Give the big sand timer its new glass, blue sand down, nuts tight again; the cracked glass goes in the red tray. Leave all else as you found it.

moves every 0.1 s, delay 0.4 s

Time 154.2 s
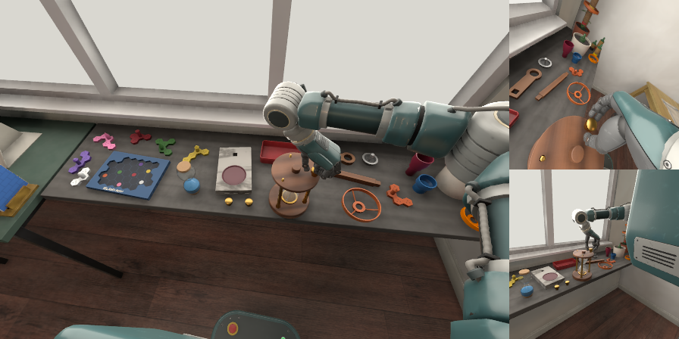C553 R543619335500600503596501472030t515524624i523569625m506569625r490540566l478539559e585556298

R500499499500479500500t500505500i500496500m500495500
R500499499500468500500t500501500i500501500m499500500
R499500500501459499500t500505498i500499499m500499499
R499500500501454499500t500510497i500497499m500498499r500500497l501501498
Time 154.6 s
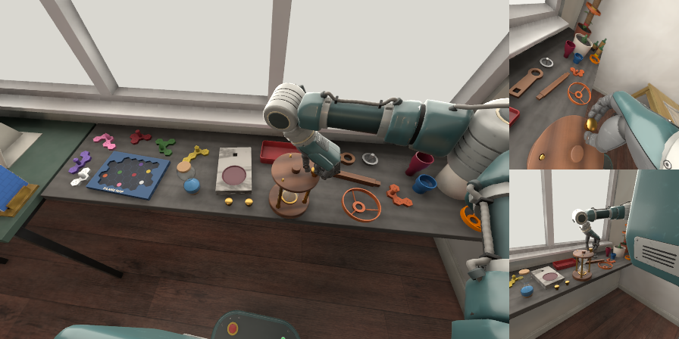C553 R543620335500600502597501477023t515529624i523566625m507566625r490540566l478539559e585554298

R500499500500453499500t500511496i500495499m500495498
R501500500500453500500t500510497r500500497l501501497
R500500500501453500500t500511497r500500497
R500500500501454500500r500500497l500500498
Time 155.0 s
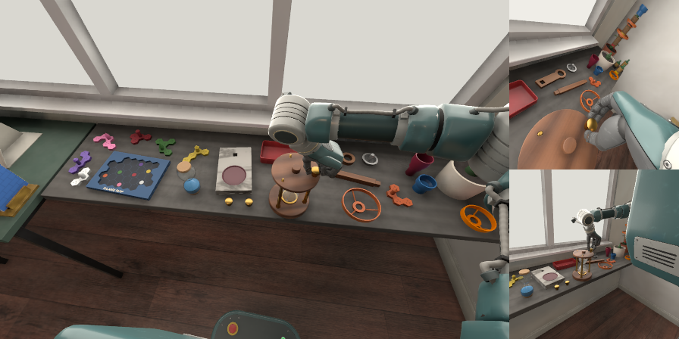C553 R543620336499600502596501529020t516530624i523565625m506565625r490540566l478539559e593551293

R500500500500454499500r500500497l500500498
R500500501500453499500t499511497r500500497l500500498
R500500501500453500500
R501500501501453501500r500501498l500501498
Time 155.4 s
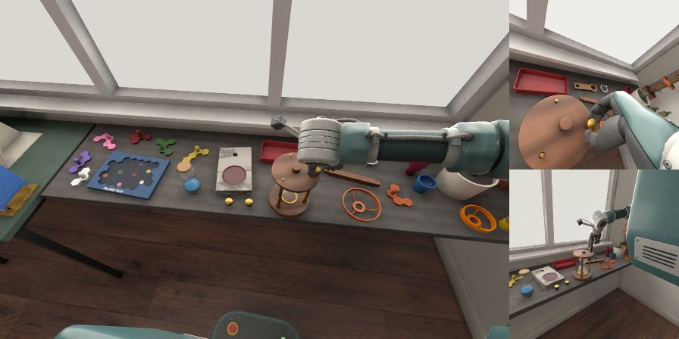C553 R543620336497600501554501584019t516530624i524563625m506564625r490540561l479540556e606549281

R500500501501453501500
R500499501500456502500
R498499501497460504500t498511497r499501499l500501498
R498499501497460503500
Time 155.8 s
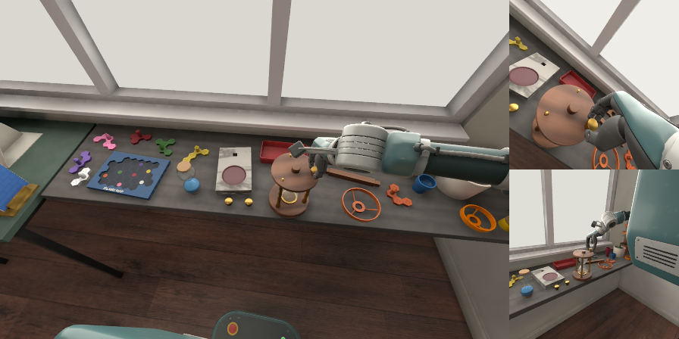C553 R542620335499600498486502599019t516530624i524564625m506564624r490540558l479540553e615549267

R499500501500453500500
R499501501504446499500i499497499r500501499
R498501501504447500500
R498500501501450500500
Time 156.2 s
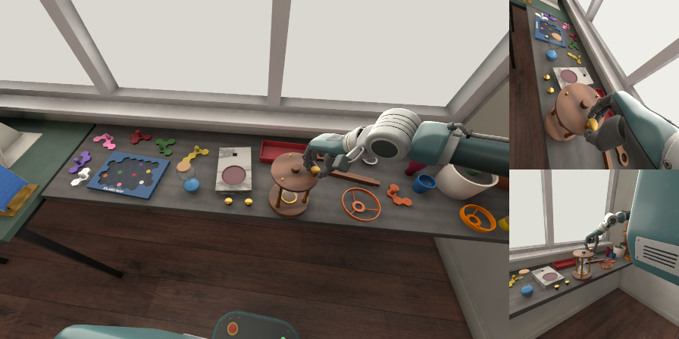C553 R543620335498600494429502571019t516530624i524564625m506564625r490541557l478542551e616548266

R498500501500452500500
R497501501499453500500t497509498i499495499r500501500
R497500500499453500500
R497500499499452499500
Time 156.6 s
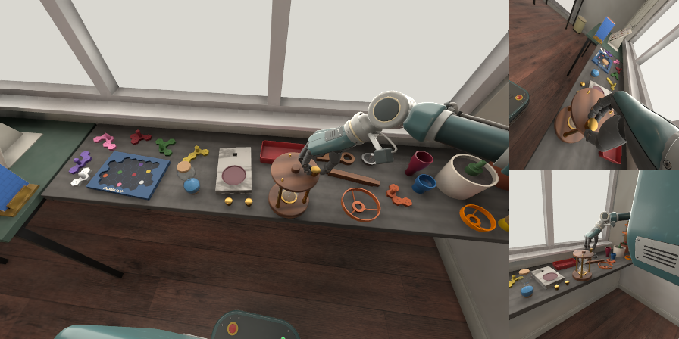C552 R543621336502600498400502502019t516531624i524564625m506564625r490542556l478542550e610557276

R496501499500452499500
R496500499499458499500
R497500498499468499500
R497500498499480499500
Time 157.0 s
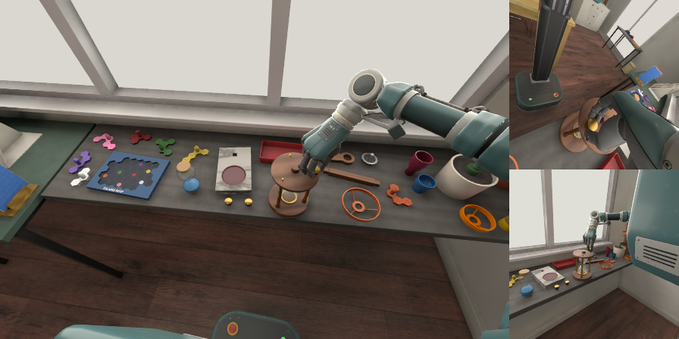C553 R543620336502600499423501436019t516531624i524564625m506564625r490543556l478542550e598560289

R497500498499491500500
hold
hold
R497500499500501500500t498508497i500497499m500497499
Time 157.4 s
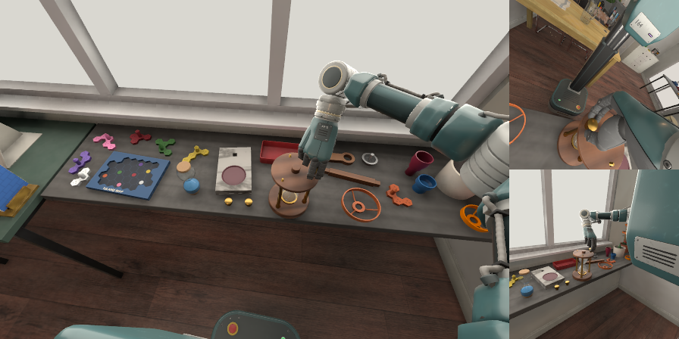C553 R543620335502600501468501405019t515530624i523564625m506564625r490543556l478542550e590560295

R497500499500503500500t499503499i500499500m500499500
R497500499499505500500t500499500i500501500m500501500
R498500499499508500500t500499500i500501500m500501500e501499500
R498500499499518500500t500498500i500502500m500502500
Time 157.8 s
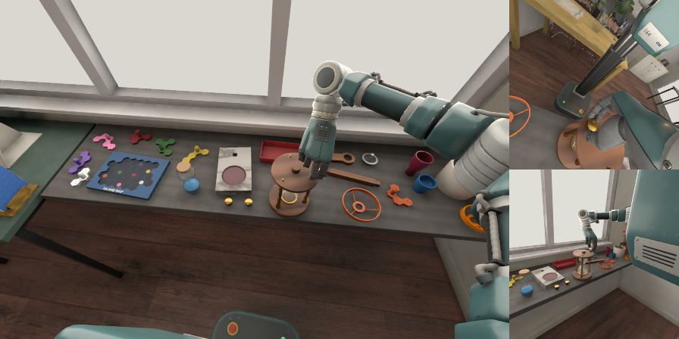C553 R543620335502600500473501404019t515530624i523564625m506564625r490543556l478542550e589560295

R498499499500529500500t500498500i500503500m500503500
R499499499500540501500t500497500i499503500e525503480
R500499499500547501500t500497500m500501500r500500501l500500501
R500499499499550501500r500498503l500498503
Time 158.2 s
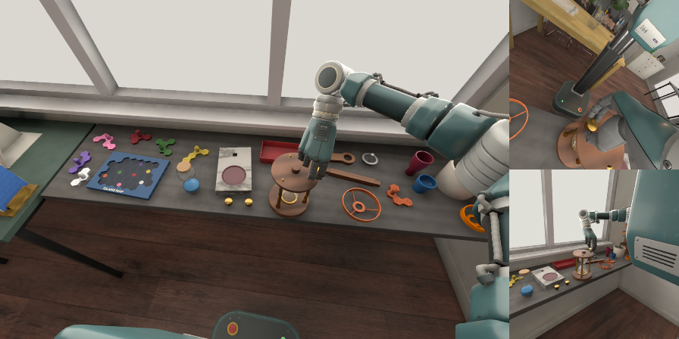C553 R543620335503600500463501407022t515529624i524566625m506566625r490543556l478542550e591560294

R499499499499551501500m500501500r500497504l500499503e530498468
R499499500500551501500i501500500r500497504l501498505
R499498500500551501500r500499506l501499503
R500499499500548501500
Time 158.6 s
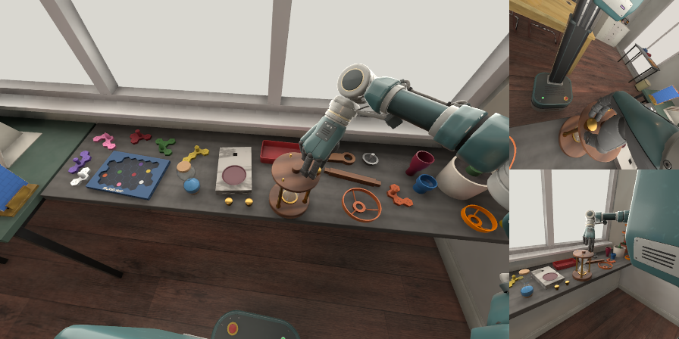C553 R543620335503600499422501438028t515526624i523569625m506568625r490543556l478542551e600560286

R499499499501544501500l500500502e516483476
R498499499500540500500r500500502
R498499499500536501500l500500502
R499500499500534501500l500500502e502487494
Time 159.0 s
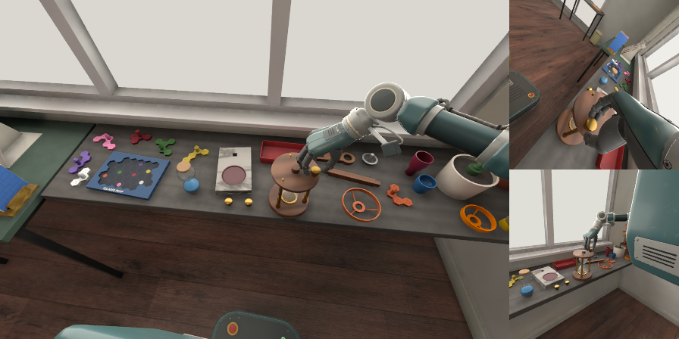C553 R543620336500600497402501519029t515525624i524569625m506569625r490540563l479540556e614558269

R500500498499534500500
R499499499499534500500
R498500499500535500500
R498500499500539500500
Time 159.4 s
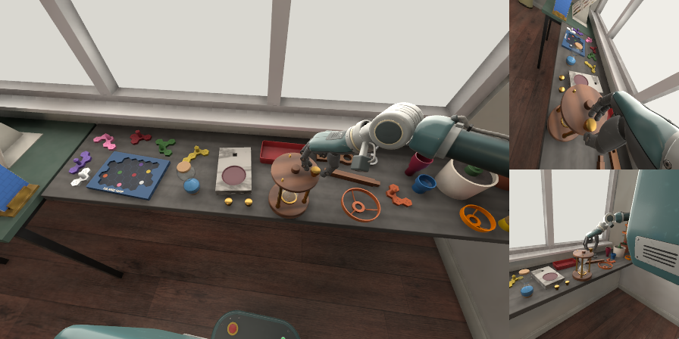C553 R543620336499600498428501569029t515525624i524569625m506569625r490540566l478539558e617551264

R498500500500545500500
R498500500500549500500e482503530
R498500500500550500500
R499499499500551500500
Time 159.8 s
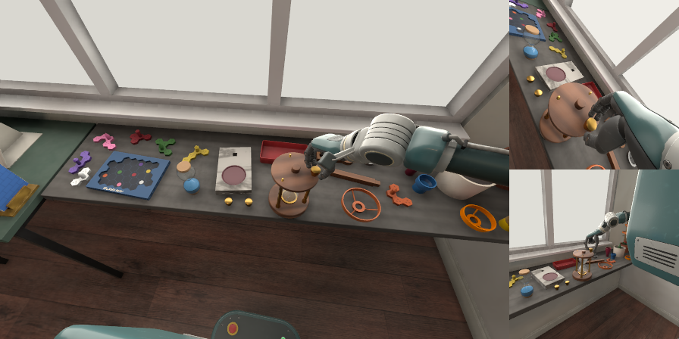C553 R543620335498600498472501596029t515525624i524569625m506569625r490540566l478540559e616552266

R499500498499552500500e468508537
R498500498499552500500
R497499499499551499500
R498500498498551500500
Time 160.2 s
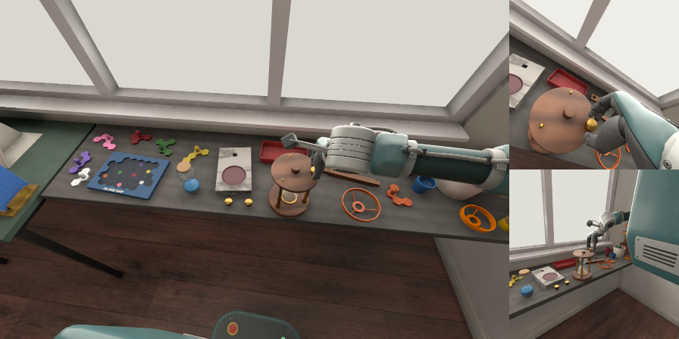C553 R543620336497600501543501590029t515525624i524569625m506569625r490540566l478540559e606555280

R498500498499551500500
R498499498499545500500
R498498499500534500500
R499498499500521500500
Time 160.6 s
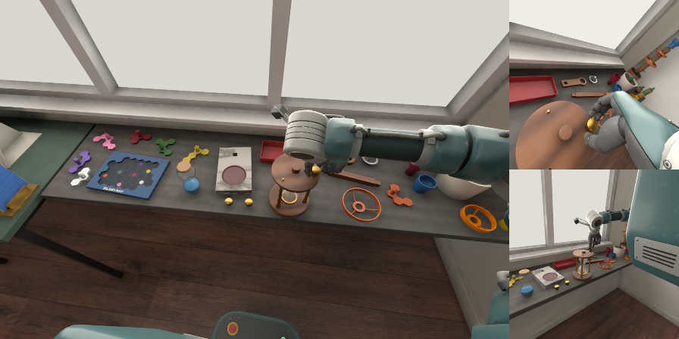C553 R543619336498600503594501535029t515525624i524569625m506569625r490540566l478540559e592560293

R499499499500509500500
R499499500
hold
hold
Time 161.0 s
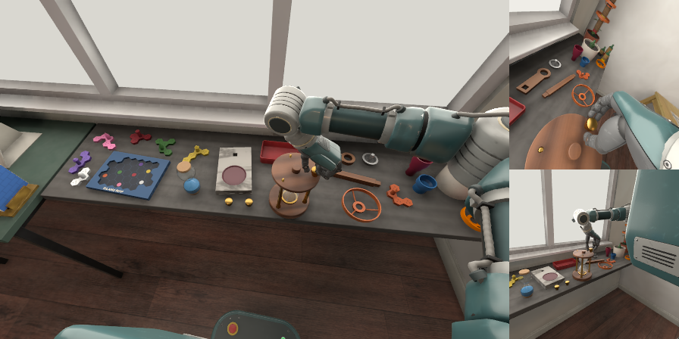C553 R543619335500600503597501477029t515525624i524569625m506569625r490540566l478540559e585556298

hold
hold
hold
R499500499500499500500t500505500i500496500m500496500e500494501
R499500499500497500500
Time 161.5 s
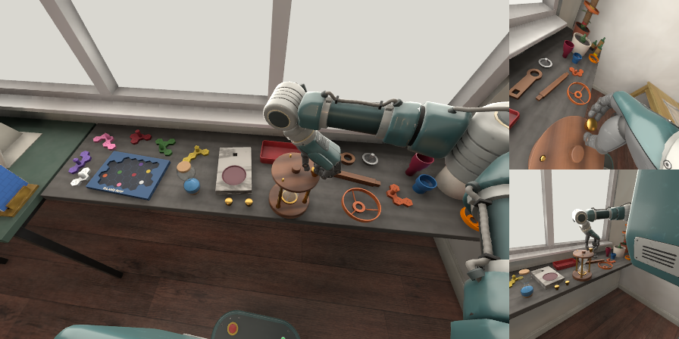C553 R543619336500600503596501472029t515525624i524569625m506569625r490540566l478540559e585556298

R499499499500491500500i500496500m500496500
R499500499500481500500t500504500i500496500m500496500
R499500499500470499500t499500500i499500500m500501500
R500500499500461499500t500504499i499498500m500499500l501500500
R500500500501455500500t500509498i499496499m500497499r500500497l501500498
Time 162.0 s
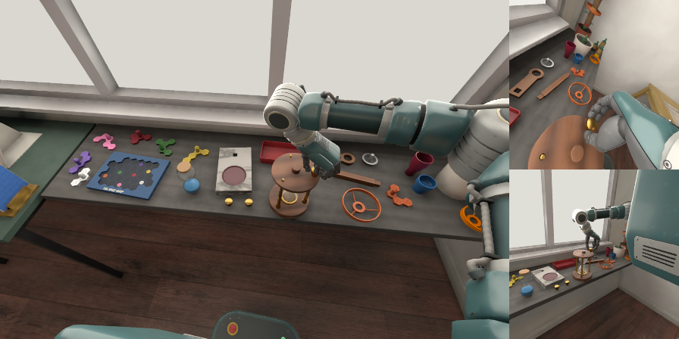C553 R543620336499600503598501479022t515529624i524566625m506566625r490540566l478540559e585554298

R500500500501453500500t501511497i500495498m500495498
R500500499500453499500t500510497r500500497l501500497
R500500500500453499500t500512497i500495499m500495499r500500497
R500500500501453500500i499495499m500495499r500500497l500500498
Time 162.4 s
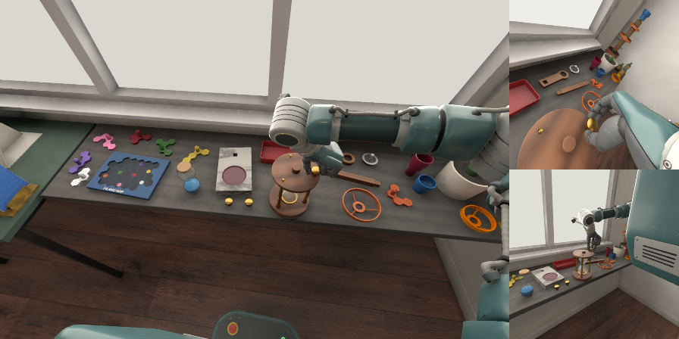C553 R543620336498600502594501533020t516530624i523564625m506565625r490540565l479540559e593551293

R500500500501453500500r500500497l500500498
R500501501500453500500r500500497l500500498
R500501501500453500500
R500500501501453500500t499512497r500501498l500501498
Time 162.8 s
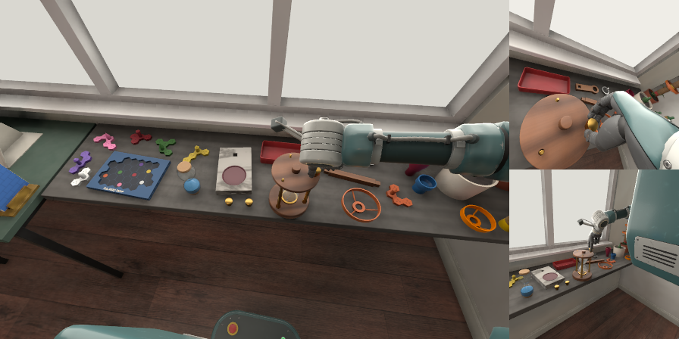C553 R543620336497600500549501587019t516530624i524563625m506564625r490540561l479540556e605549281

R500500501501454500500
R500500501500455501500
R499500501498459504500r499501499l500501499
R498499501497461504500
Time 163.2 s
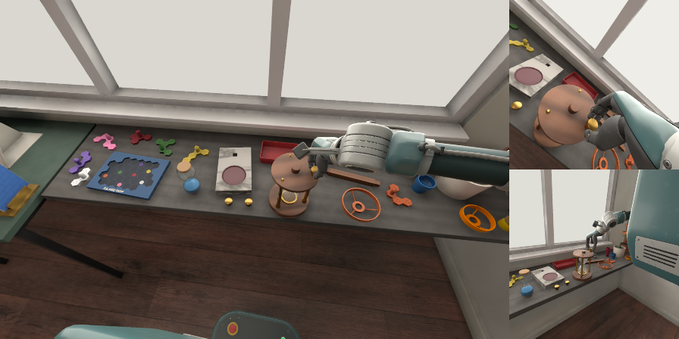C552 R542620336498600498480502598019t516530624i524563625m506564625r491540558l479540553e615549268

R499500501499455501500
R499501501504447499500t498511497r500501499
R499501501504446500500
R498500501502449500500
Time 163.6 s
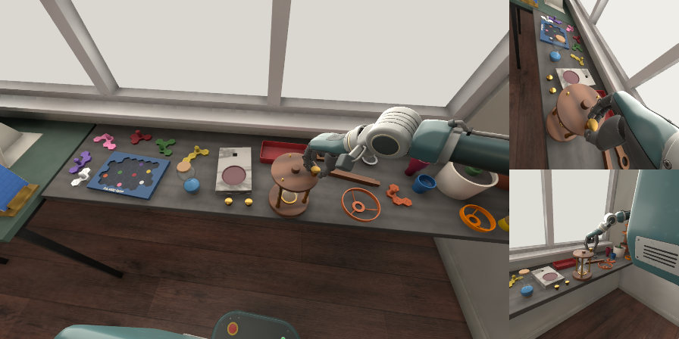C553 R543620335497600495431502573019t516530624i524563625m506564625r490541557l478541552e616547265

R498500501500452500500m500495498r500502499l500500499
R498501501499453500500
R497501500499453499500
R497500499500453499500
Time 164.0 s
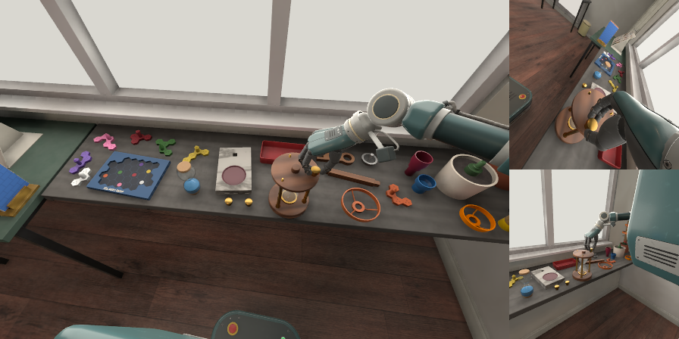C552 R543620336502600498400501496019t517530624i524564625m506564625r490542556l478542552e610556275

R497500499500453499500
R497500499499456499500
R497500499499465499500
R497500499499477499500t496511497
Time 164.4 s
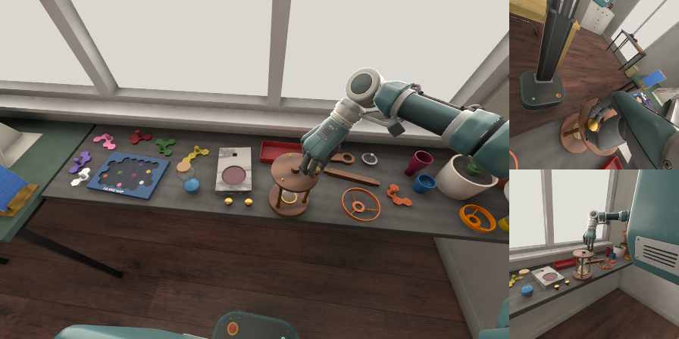C553 R543620336503600500426502432019t516530624i524564625m506564625r490543556l478542551e599559288

R497500498499489500500
hold
hold
R497500499499501499500t499507498i500498500m500497499
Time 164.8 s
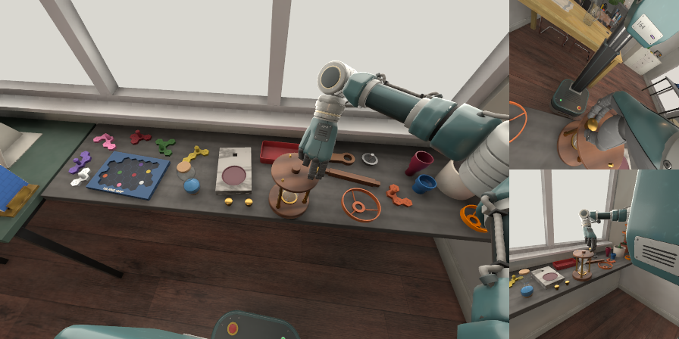C553 R543620336503600501470501405019t516530624i524564625m506564625r490543556l478542551e590560295

R498500499499503499500t500501500i500499500m500499500
R498500499500505500500t500499500i500501500m500501500
R498500499500508501500t500498500i500502500m500501500e505499496
R498500499500518500500t500498500i500503500m500502500
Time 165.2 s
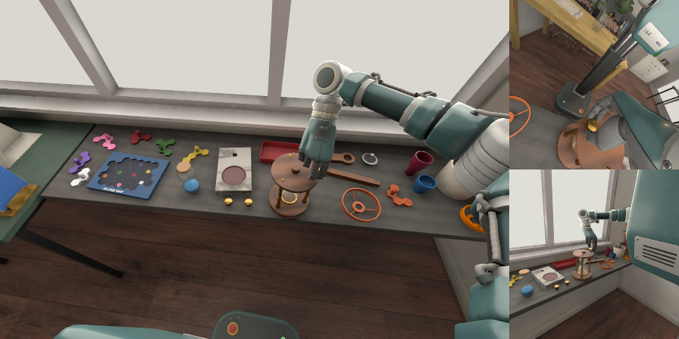C553 R543620336503600500472501404019t515530624i524564625m506564625r490543556l478542551e589560295

R499499499499529500500t500498500i500503500m500503500
R500499499499541501500t500497500i500503500m500503500e525502480
R500499499500550501500t500497500r500498504l500499504
R500498499500554501500r500499503l500499503
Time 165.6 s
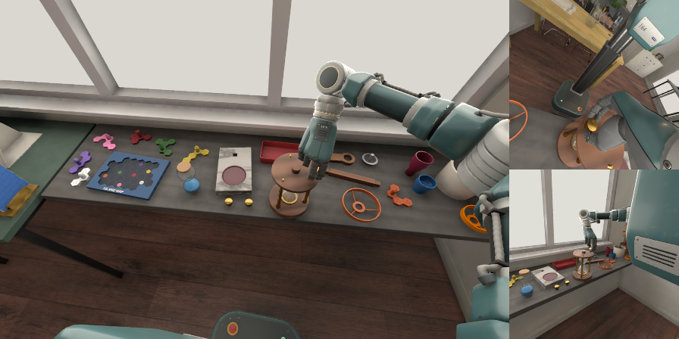C553 R543620335503600500458501409023t515528625i524566625m506566625r490543556l478542551e592560293

R499498499500554501500r500498507l501498506e532499465
R499498500500555501500r500499504l501500503
R499499500500554501500l500500503
R499499499500548501500r500500502l500500502e519485472
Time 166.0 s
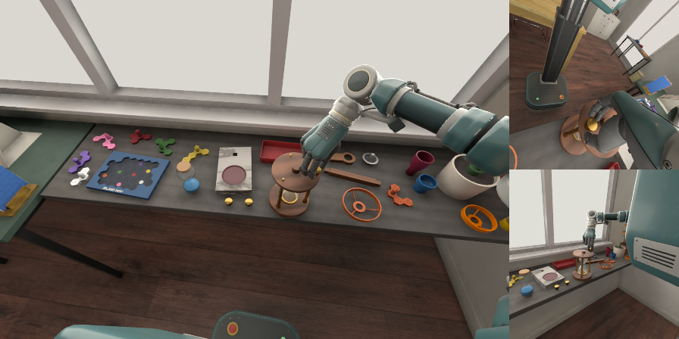C553 R543620335502600498409501458029t515525625i524569625m506569625r490542558l478541553e604560282

R499499499500541501500
R498499500500537500500r500500502
R499500499500535500500r500500502l501500501
R499499498500534500500e503486493
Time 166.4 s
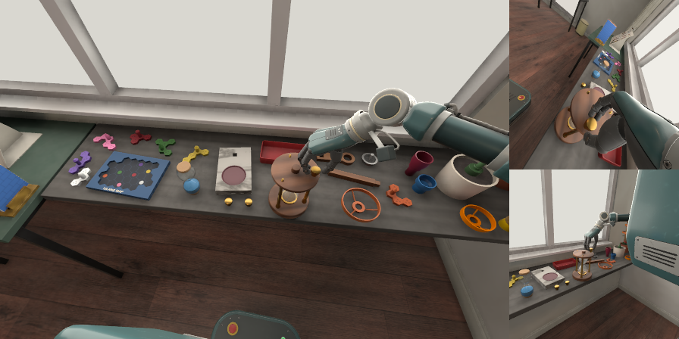C553 R543620336500600497406501534030t515525625i524569625m506569625r490541563l478540557e614556268

R499500498500534500500r500499501
R498499499500535500500l500499501
R498500499500538500500
R498500500500540501500
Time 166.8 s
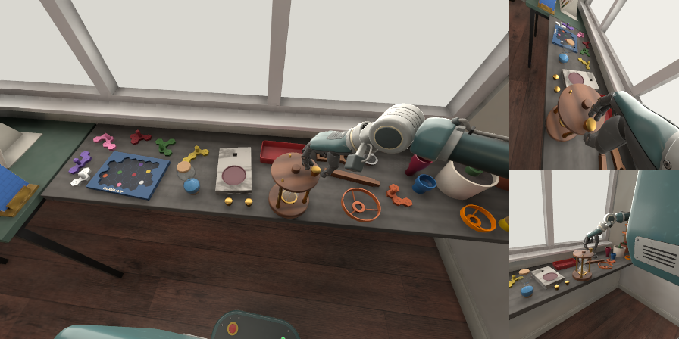C553 R543619336499600497436501577030t515525625i524569625m506569625r490541565l479540559e617550263

R498499500500546501500e486506524
R498499499500552500500
R498500499500555500500e471504540
R498500499499555500500
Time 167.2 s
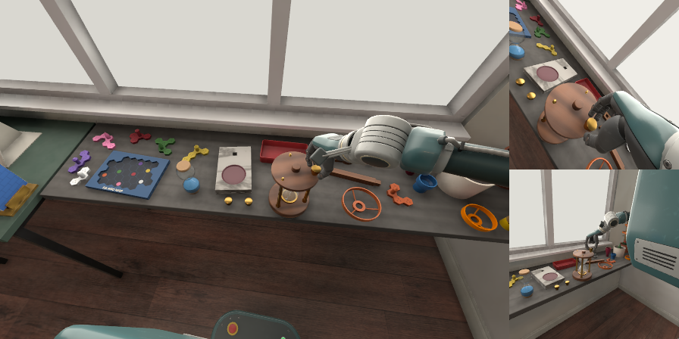C553 R543619336497600498487501599030t515525625i524569625m506569625r490540566l479539560e615551267

R498499499499555500500e463507539
R498500498499553499500
R498500498499542499500
R498500498499529500500
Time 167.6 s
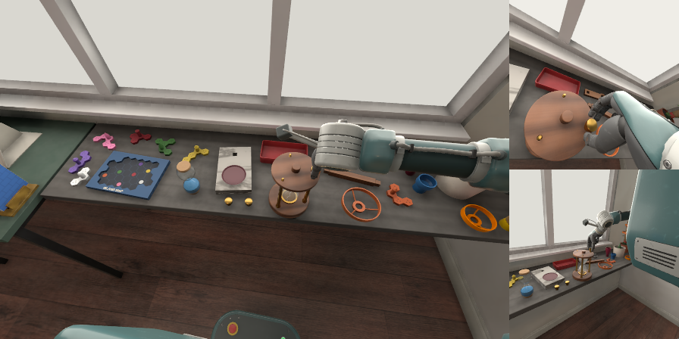C553 R543619336496600501561501579030t515525625i524569625m506569625r490540566l479539560e604553283

R499499498499515500500
hold
hold
hold
